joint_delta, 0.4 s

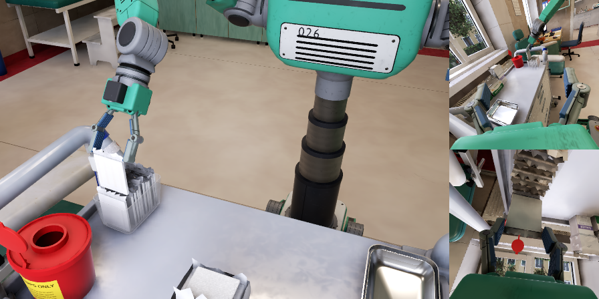R joints 133 31 31 99 83 34 -108, 659 -308 1034, 62 -2 -78, 5 100 2, 68. L joints 123 97 60 136 -21 -25 107, 391 270 1157, 45 -89 -7, -89 -44 -7, 116. Torso joints 317. Base. Camera 1132 122 1443, -77 -32 -55, -39 92 0

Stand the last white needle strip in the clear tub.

R463493488504425478571490 B500500500
